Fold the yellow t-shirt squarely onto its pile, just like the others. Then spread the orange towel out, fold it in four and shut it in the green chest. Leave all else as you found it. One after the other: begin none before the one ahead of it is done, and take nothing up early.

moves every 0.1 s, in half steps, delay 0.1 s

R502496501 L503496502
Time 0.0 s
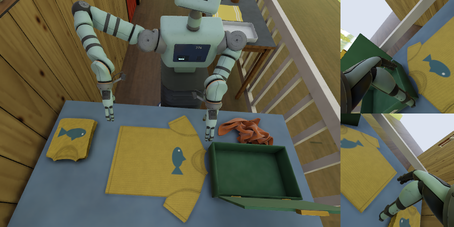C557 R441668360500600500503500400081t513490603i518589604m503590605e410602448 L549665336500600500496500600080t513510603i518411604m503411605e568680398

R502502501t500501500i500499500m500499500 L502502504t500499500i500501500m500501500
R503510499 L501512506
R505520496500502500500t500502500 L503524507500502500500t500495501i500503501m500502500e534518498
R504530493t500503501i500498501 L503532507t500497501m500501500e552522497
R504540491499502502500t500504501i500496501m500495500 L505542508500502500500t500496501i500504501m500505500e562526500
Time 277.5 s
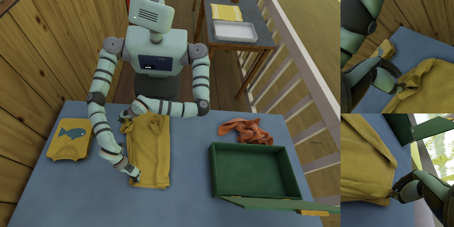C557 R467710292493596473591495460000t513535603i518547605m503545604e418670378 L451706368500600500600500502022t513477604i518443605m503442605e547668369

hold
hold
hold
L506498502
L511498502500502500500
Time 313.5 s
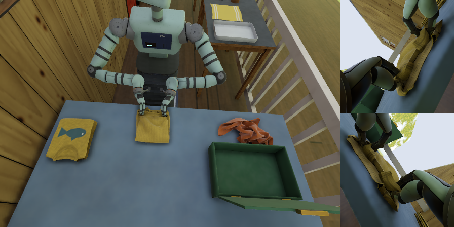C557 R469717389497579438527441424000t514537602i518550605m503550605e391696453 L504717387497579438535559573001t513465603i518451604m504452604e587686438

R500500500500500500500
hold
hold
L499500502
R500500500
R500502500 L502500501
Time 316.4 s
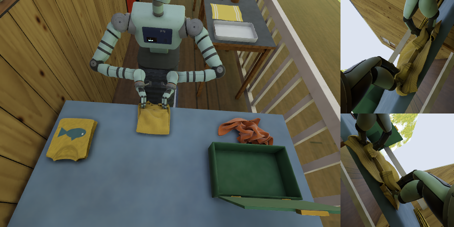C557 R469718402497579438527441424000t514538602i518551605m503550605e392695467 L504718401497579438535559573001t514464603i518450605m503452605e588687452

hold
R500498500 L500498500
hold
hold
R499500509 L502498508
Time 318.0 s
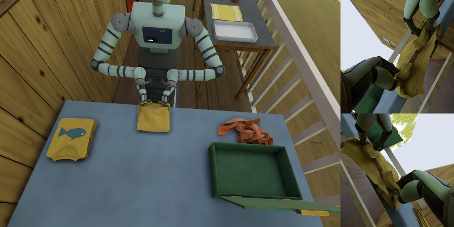C557 R469718407497579438527441424000t514538602i518551605m503550605e391698470 L505718405497579439534558573001t514465603i518450605m503452605e589689454

R501494503t499496501i500497499m500500499 L501494503t500502500i500502500m500499500
R501492503t498490502i500501500m500502500 L501492503t499508502i500498501m500496501
R500490507497502501500t498483502i500508500m500509500 L498490506496502500500t499515501i500491500m500490500
R500486512t498488502i500504500m500504501 L498488511494502498500t499510501i500495500m500496500
R500486519494500501500t499489501i500509500m500507501 L501488517493500500500t500509501i500491500m500494500
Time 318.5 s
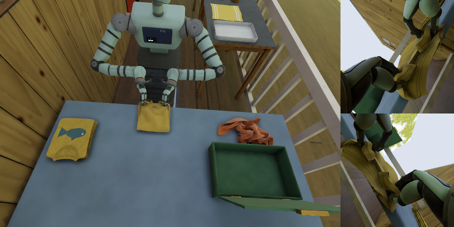C557 R469716408496578438527441424016t513526604i518554605m503554605e392698470 L505716406496578437535560572015t513474604i518446605m503446605e589689454

R498490525493500500500t500497500i500502500m500502500e495502508 L504490524493500500500t500503500i500498500m500498500e503504507
R497494527491500499500t501494500i500507500m500507500e494504510 L506494528493500500500t500507500i500494500m500493500e505506508
R499496528493500500500t501499500i500501500m500501500e494508513 L506498528493500500500t500502500i500499500m500498500e505510510
R499498528493500500500t500494500i500506500m500506500e496510514 L504498527493500500500t500507500i500494500m500493500e504512512
R497498527493500500500t500498500i500501500m500502500 L504498527493500500500t500502500i500498500m500498500e504512512
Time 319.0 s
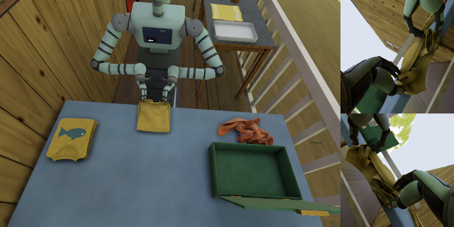C557 R469715414496574433527436428030t513519605i518561605m503560605e390700473 L506715412496574432535564568029t513482604i518440605m503440605e590691457

R497498527492500502500t500493500i500506500m500507500 L506500528493500500500t500507500i500493500m500493500e503512514
R497500527492500502500t500498500i500501500m500501500 L505500525492500502500t500502500i500498500m500498500e503510514
R496508521490500501500t500493500i500506500m500506500 L504506519490500501500t500507500i500493500m500493500
R496512514488500500500t500498500i500501500m500501500 L505512515488500500500t500502500i500498500m500498500
R497520508490500501500t500493500i500507500m500507500 L503520509490500501500t500507500i500493500m500493500
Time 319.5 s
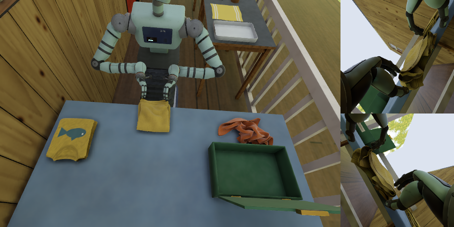C557 R468716420496568427527430434042t512512605i518566605m503566605e389702477 L507716418496568427535570562042t512488604i518433605m503433605e592694461

R500522504492500502500t500492500i500508500m500508500 L501520503493500500500t500508500i500493500m500493500
R501512503 L499512502496500500500
hold
hold
hold
hold
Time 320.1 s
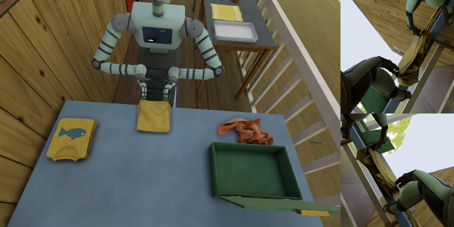C557 R468720421496564424528427437059t512504605i518575605m503575605e389704479 L507720418496564423535573559058t512497604i518425605m503425605e591696463

hold
R499500494493500500500t500499500i500502500m500502500 L500500496494500501500i500499500m500499500
R499502490487500499500t500497500i500503500m500503500 L501502491487498501500t500502500i500497500m500497500
R500502486486500500500t500494500i500506500m500506500 L500502486484498502500t500506500i500494500m500494500
R499500483486500500500t500497500i500503500m500503500 L498500484484500502500t500502500i500498500m500498500
R499500480486500500500t500495500i500504500m500505500 L497498482487500501500t500505500i500495500m500495500e493494488
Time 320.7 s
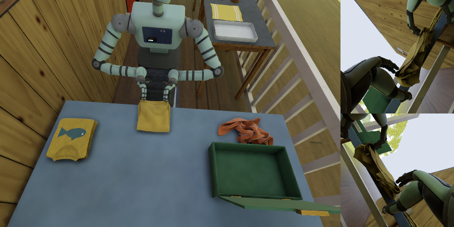C557 R468720418496557418528422444067t512500605i518579605m503579606e390704479 L507720415496557418533578553066t512500604i518421606m503421605e591697463

R500498478487500501500i500503500 L500498478490500501500i500497500m501497500e493492486
R498498477490500501500 L501498477490500501500t500504500m501496500
R498498477493500500500e504492483 L499498476490500501500
R499496476493500500500e505490482 L498496477493500500500m500499500
R500496478 L499496480496500500500
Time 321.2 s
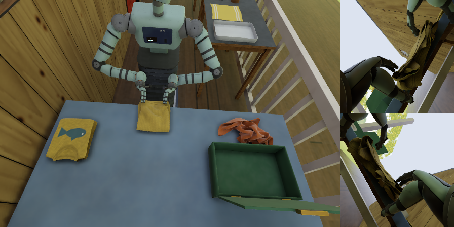C557 R467720411495549413528417452074t512496605i518583605m503583605e391703476 L507720409495549413533583545074t512504604i518418605m504417605e589696460

R499496487497500501500 L500496488497500501500
L499496497
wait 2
Rt500502500i499498500m500498500 Lt500497500i500502500m500502500
R501496503501500498500t500503501m500499500 L499496502501500498500t501495501
R501494503503500499500t501510501i499493501m500497500 Lt500498500
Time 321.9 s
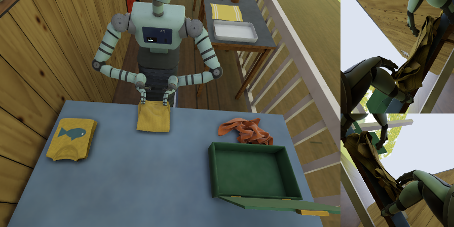C557 R467720408495547412528416453074t512496605i518582605m503582605e391702474 L507720406495547412533584543073t512504604i518418606m504417605e588696459

Rt500503500i500496500m500496500 L501496503503500499500t500496500i500504500m500505500
R499494502t500501499i500496500m500496500 L501494503i500504500m500505500
R501494503503500499500t500499499m500495500 L500494500503500499500t500497500i500504500m500505500
Rt500501500i500497500m500495500 L500494500t500496500i500504500m500505500
R501494503t500503500i500497500m500495500 Li500504500m500505500
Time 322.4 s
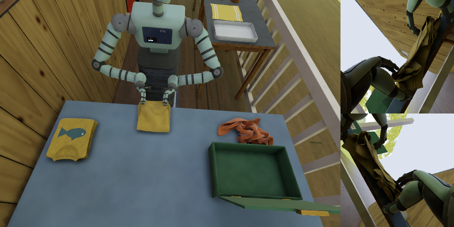C557 R467719408495549413528417452063t513501605i517576606m503577605e391702474 L507719406496549413533583545062t513499605i518423605m504423605e588695459

R499494502502500501500t500504500i500497500m500495500 L501494503502500501500t500497500i500504500m500505500
R499494502503500499500t500505500i500497500m500495500 L501494503503500499500t500497500i500504500m500505500
Rt500508500i500497500m500495500 L501496503503500499500t500497500i500504500m500505500
R501496503503500499500t500505500i500494500m500495500 Lt500494500i500505500m500505500
Ri500496500m500495500 L499494502t500491500i500505500m500505500
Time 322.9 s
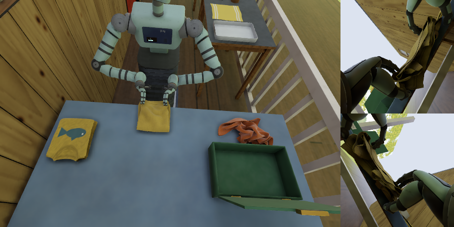C557 R467719408496551414528418450052t513507605i517572606m503570606e391701474 L507719406496551414534582547052t513494605i518429605m504431605e589695459

R501494503t500504500i500496500m500495500 L499494502503500499500t500494500i500505500m500505500
R501494503502500501500i500495500m500495500 L501494503i500505500m500505500
R499494502t500506500m500494500 Lt500497500i500505500m500505500
R499494502503500499500t500504500i500495500 L501496503503500499500t500496500i500505500m500504500
Rt500506500i500494500m500494500 L501496503t500493500i500506500m500505500
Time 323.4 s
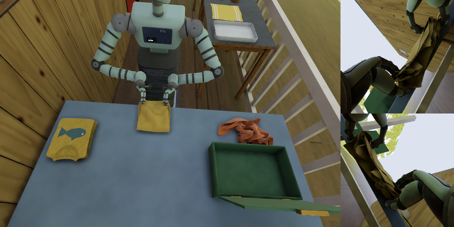C557 R467718409495552415528419449038t513513605i517565606m503562606e390701474 L507718406496552415534581548037t513487605i518436606m504438605e589694459

R501496503503500499500i500494500 L499494502502500501500t500495500i500506500m500504500
R501496503t500505500i500494500m500494500 L499494502502500501500t500495500i500506500m500505500
Rt500506500i501494500 L501494503503500499500t500495500i500505500m500504500
R501496503502500501500t500506500i501493500m500495500 Lt500494500i500506500m500505500
R501494503503500499500t500506500 Lt500494500m500505500
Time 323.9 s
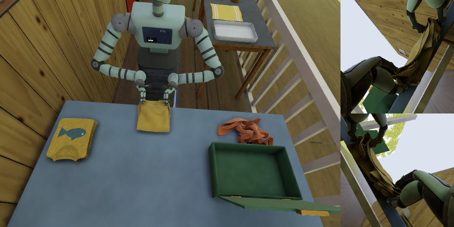C557 R467718409496554416528420447023t513520605i517557606m503554606e390701474 L507718407496555416534580550023t513480605i518444606m504444605e589694459

R499494502503500499500t500506500i500493500m500495500 L499496502502500501500t500494500i500506500m500505500
R499496502t500506499 L499496502503500499500t500494500m500505500
R501496503502500501500t500507498i499494498m500497499 L501496503503500499500t500493499i500506499m500506499
R501496503503500499500t501515495i499489496m500494498 L501494503t500492499i500508499m500506499
Rt502521492i499485494m501492497 L501496503503500499500t500492499m500506499
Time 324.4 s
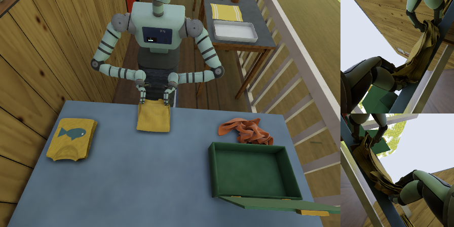C557 R467717409496556417528421445008t513528604i518549606m503549605e390701474 L507718407496556417534578552011t513474605i518450606m504451606e590693458

R499496502t502520492i499486494m501493497 Li499507499m500505500
Lt500498499i499505499m500506500
Ri499486494m500494497 L499496502i499504499m500507499
Rt502519492 Lm500508499
Lt501488497i499508497m500504497
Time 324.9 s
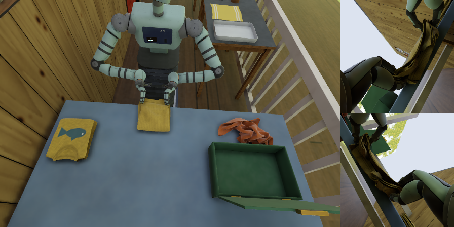C557 R467717409496557418527422444003t513531604i518547605m504547605e390700474 L507717407496557418534578553007t513474606i518453607m504456607e590693458

Rt502520492m500493497 Lt502479494i499513495m500505496
Ri497486494 Lt503471489i499517492m500507494
hold
Ri497485494 Li499517492
hold
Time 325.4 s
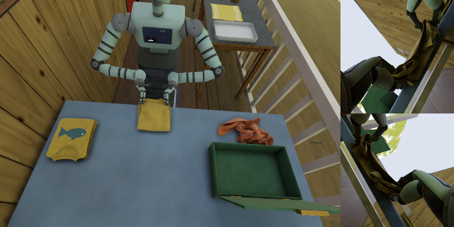C557 R467717409496557418527422444003t513532604i519548605m503547605e390700474 L507717407496557418534578553003t512471605i515455606m502456606e590693458

Lt504475490
Rt502520491i498484493m501492496
hold
hold
Rm500493497
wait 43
R500492500502500501500 L501494503e500492493
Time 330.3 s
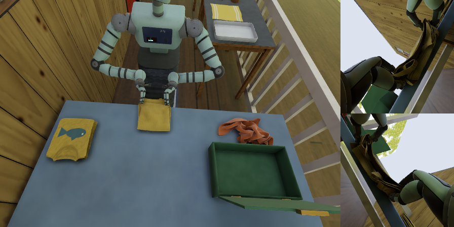C557 R467717409496557418528422444003t512531604i514547605m503546605e390700474 L507717407496557418534578553003t512471605i517455606m502456606e590693458

R500486500 L501488503502500501500
R502480501503500499500 L500480500
R502474501504500500500e496486488 L500474500504500500500
R501468498504500500500t503521491 L501468498506500499500
R499464497507500500500 L499464497507500500500
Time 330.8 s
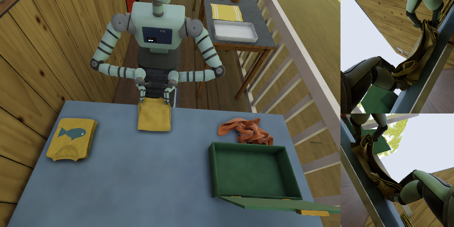C557 R467714409496559419528423442003t512531604i514547605m503546605e389699472 L507714407496559419534577554002t512471605i517455606m502456606e590691457

R499464494507500500500 L499462497506500502500
R500464493507500500500 L500462496507500500500
R500464493507500500500 L500464493508500498500e501476484
R498464492510500499500e499478480 L499466490507500500500e499474483
R499468490508500498500 L499468490507500500500
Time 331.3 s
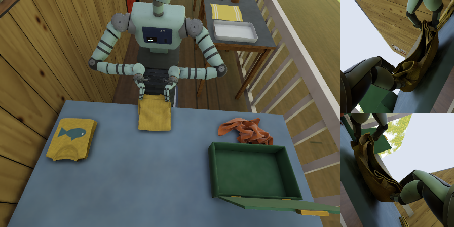C557 R467705407496565424528428437003t512531604i514547605m503546605e389695469 L507705405496565424534572560002t512471605i517455606m502456606e591686454

R501474491507500500500 L500472493507500500500
R500480496 L499480494506500499500
R499484497503500499500 L500484496504500500500
R498490499
L499496502
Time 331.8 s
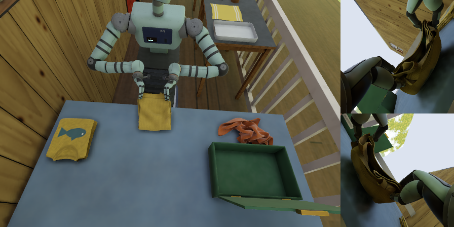C557 R467699405496569428528432433002t512531604i514547605m503546605e389692466 L507699403496569428534569564002t512471605i517455606m502456606e592682452

hold
hold
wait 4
R502496501e509526515
Re522562540
Re532578554
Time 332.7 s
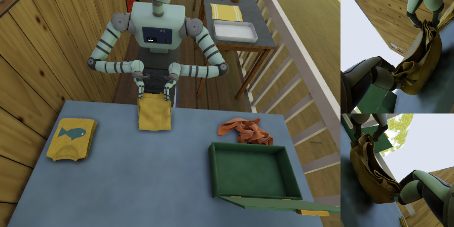C557 R467699404496570428528432432002t512531604i514547605m503546605e390694467 L507699403496570428534569564002t512471605i517455606m502456606e592682452

Re543578559
Re551574561
Re554564556
Re535536534
R499498502
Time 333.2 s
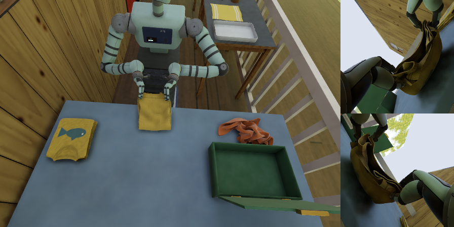C557 R468699404497570429528432432002t512531604i514547605m503546605e402714483 L507699403496570428534569564002t512471605i517455606m502456606e592682452

hold
hold
hold
hold
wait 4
R500488500502500501500 L501488498501500498500
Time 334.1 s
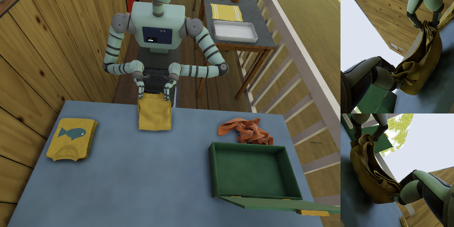C557 R467699404496570428528432432002t512531604i514547605m503546605e403715485 L507699403496570428534569564002t512471605i517455606m502456606e592682452

R499478497504500500500 L499480494503500499500
R498470492506500499500 L498470492504500500500
R498462489507502500500 L499462487507500500500e499468483
R494452487509502501500 L496452483510500499500
R493446486510500499500 L495444482511500498500
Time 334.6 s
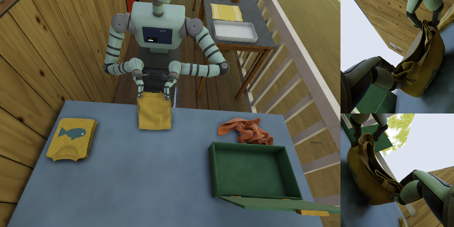C557 R467693402496573431527435429002t512531604i514547605m503546605e406714480 L507694400496572431534566567002t512471605i517455606m502456606e591677449

R491444485511500498500 L495442485513500499500
R491442485513500499500 L493442488513498499500
R490442486513500499500e524472451 L491442492513498499500e484458478
R486442489513500499500 L487442494513498499500e480456475
R480444490513498499500 L484442495512498500500e475462477
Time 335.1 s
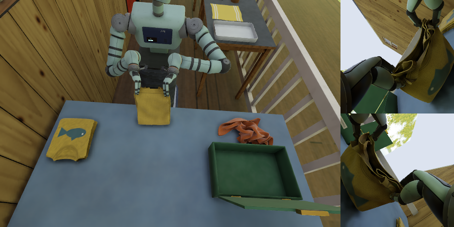C557 R465679398497580440527443422002t512531604i514547605m503546605e413708468 L505679396498580440535557575002t512471605i517455606m502457605e588667444

R478444490511498498500 L481444497512496500500e470464476
R475446491511500498500 L475446498513496499500
R470448491513500499500 L469448499513496499500
R464454493513498499500 L463456502513494499500
R457460496511496498500 L459460505511492498500
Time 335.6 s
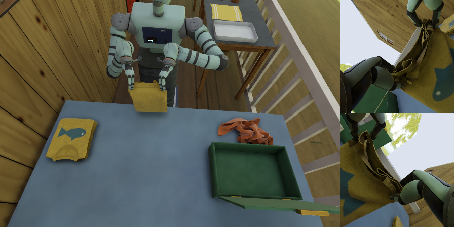C557 R459665395499587451527453416002t512531604i514547605m503545605e419699457 L499665395500587451532547582002t512471605i517455606m502457605e579656437

R452468497509496497500 L453466510508490498500
R449474498509496497500 L448472514507490500500
R450478501508496498500 L447478516507492500500
R450480501507496500500 L449482517507492500500
R450484501506494499500 L449486517506492502500
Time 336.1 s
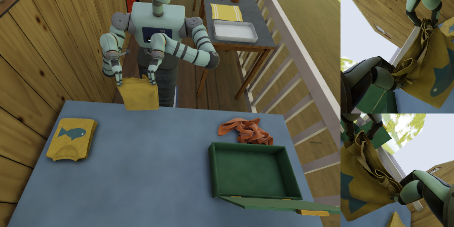C557 R446658394504591459530460413002t512531604i514546605m503545605e415693453 L486658397505591459526539589002t512471605i517455606m502457605e562647431

R450486501504494498500 L448488519504492500500m502508496
R450490501504496498500 L446490518504492500500
R450492501506496499500e477492506 L447492516504490500500
R450494501504494500500e480494506 L447494516503490499500
R451494502503494499500e478494505 L449494517502490501500
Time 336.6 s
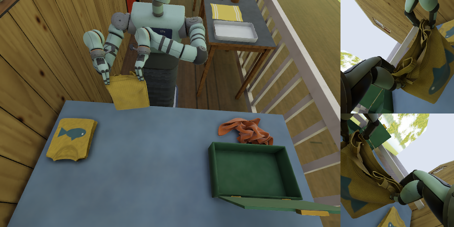C557 R431655393508593464534464413002t512531604i514546605m503545605e406689454 L471656401508593464518534592002t512471605i517455606m502457605e544639431

R452494500503496499500e478494505 L449496517502490501500
R452494500503496499500e480492506 L449494517502492501500
R458494502501496498500e484494506 L455494514502492501500
R467496503500496500500e488496504 L463496514502494501500
R477496502502496501500e492496502 L474496512500496500500
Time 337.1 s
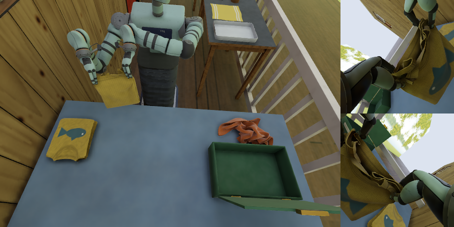C557 R418655393511594467538466414002t512531604i514546605m503545605e399687456 L456655405511594467509532594002t512471605i517455606m502457605e527634434

R484496502e497498501 L483496508499496502500e479488510
R493494503
hold
hold
R502496501
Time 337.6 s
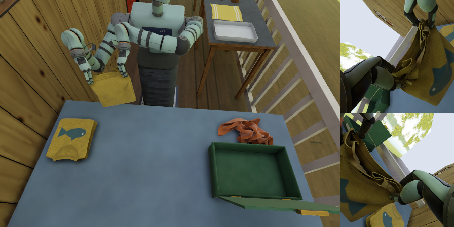C557 R413655393511594468539467414002t512531604i514546605m503545605e397686457 L451655406512594467506532595002t512471605i517455606m502457605e522632436

hold
hold
L502496504
R505494503
L504496505
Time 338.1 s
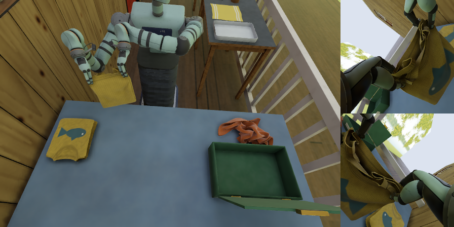C557 R413655393511594468539467414002t512531604i514546605m503545605e397686456 L451655406512594467506532595002t512471605i517455606m502457605e522632436

hold
hold
L503496502
hold
hold
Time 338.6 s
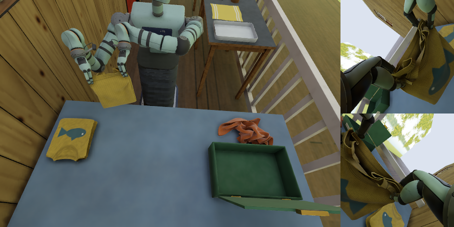C557 R414655393511594468539467414002t512531604i514546605m503545605e397686456 L452655406512594467506532595002t512471605i517455606m502457605e522631436

hold
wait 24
B502500498
B510502489
B522503477
B533504466
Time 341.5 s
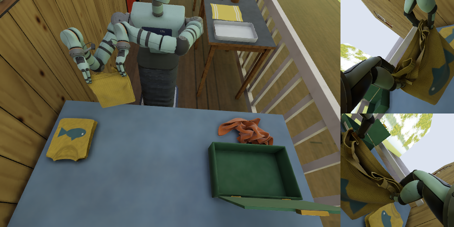C557 R411654393510594467537466414002t512531604i514546605m503545605e397686456 L449654406511594467509533594002t512471605i517455606m502457605e521631434

B542505456
B550506448
B554506444
B555506442
B553506443
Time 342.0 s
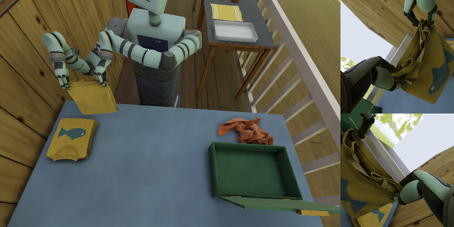C557 R386655383504594467520467408002t512531604i514546605m503545605e385686449 L426655388504594466526532591002t512471605i517455606m502457605e504632407

R503494507 B550506447
B544505454
B535504463
B524503474
B512502487
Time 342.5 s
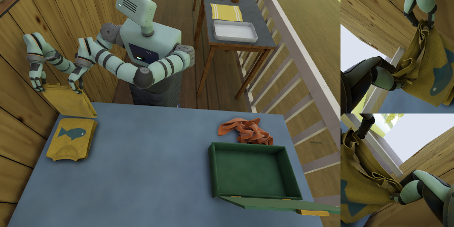C557 R361655380498594467504467406002t512531604i514546605m503545605e371686446 L401656378499594466542532585002t513471605i517455606m502457605e480631381

hold
hold
hold
hold
hold
